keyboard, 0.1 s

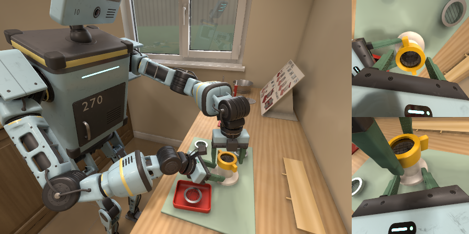R 139 501 462, 83 51 22, 25 0 -97, 57. L 173 450 470, 2 100 0, 100 -2 -7, 84. Base. Camera 537, -1 49 87, 100 3 0

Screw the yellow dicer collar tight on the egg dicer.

R> x1 L> x25
